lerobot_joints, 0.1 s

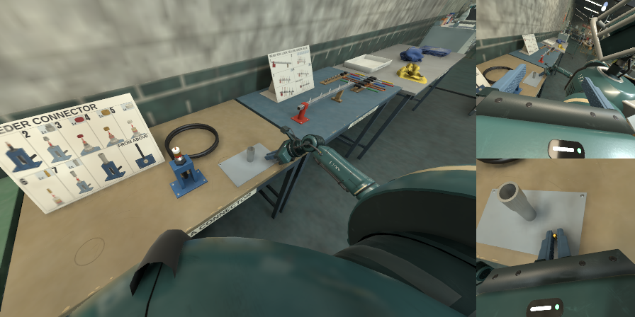R joints 10 44 -9 90 -110 55 -38, 526 -334 21, 57 42 -71, 60 -80 0, 9. L joints 22 51 72 140 -37 87 19, 168 252 498, 45 -89 -7, -89 -45 9, 110. Torso joints 429. Base. Head -21 47. Camera 104 -28 537, 64 -24 -73, -35 -94 0
{"right_j1.pos": 9.7, "right_j2.pos": 43.7, "right_j3.pos": -8.8, "right_j4.pos": 89.9, "right_j5.pos": -109.8, "right_j6.pos": 55.3, "right_j7.pos": -37.8, "right_grip.pos": 8, "left_j1.pos": 21.6, "left_j2.pos": 51.1, "left_j3.pos": 72.0, "left_j4.pos": 140.0, "left_j5.pos": -36.8, "left_j6.pos": 87.3, "left_j7.pos": 19.4, "left_grip.pos": 100, "t1.pos": 428.6, "forward.pos": 0.0, "left.pos": 0.0, "turn_left.pos": 0.0, "pan.pos": -20.6, "tilt.pos": 46.5}

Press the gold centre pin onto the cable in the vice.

{"right_j1.pos": 9.7, "right_j2.pos": 43.7, "right_j3.pos": -8.8, "right_j4.pos": 89.9, "right_j5.pos": -109.8, "right_j6.pos": 55.4, "right_j7.pos": -37.8, "right_grip.pos": 0, "left_j1.pos": 21.6, "left_j2.pos": 51.1, "left_j3.pos": 72.0, "left_j4.pos": 140.0, "left_j5.pos": -36.8, "left_j6.pos": 87.3, "left_j7.pos": 19.4, "left_grip.pos": 100, "t1.pos": 428.6, "forward.pos": 0.0, "left.pos": 0.0, "turn_left.pos": 0.0, "pan.pos": -20.5, "tilt.pos": 46.5}
